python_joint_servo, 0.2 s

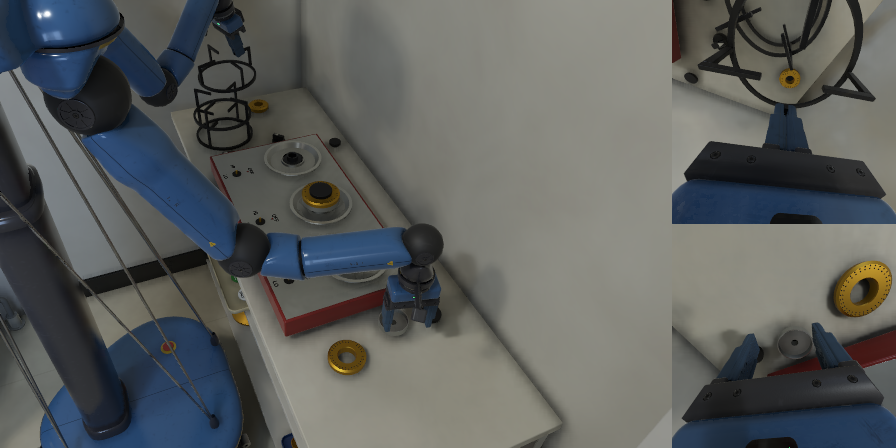R joints 23 26 74 0 -101 -98, 552 -412 75, 0 0 -100, -97 26 0, 75. L joints 40 26 104 6 -113 -20, 490 539 236, 28 11 -95, -31 95 2, 4. Torso joints 701. Base. Camera 103 -993 1007, 31 66 -68, 92 -40 4
right.servo_j([0.399, 0.456, 1.298, 0.004, -1.755, -1.709])
right.gripper.move(0.075)
left.servo_j([0.707, 0.448, 1.821, 0.105, -1.978, -0.345])
left.gripper.move(0.004)
torso.move(0.701)
base.move(0.000, 0.000, 0.000)

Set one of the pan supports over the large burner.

right.servo_j([0.410, 0.462, 1.280, 0.009, -1.745, -1.719])
left.servo_j([0.695, 0.444, 1.843, 0.096, -1.993, -0.337])
left.gripper.move(0.000)
base.move(0.000, 0.037, 0.001)
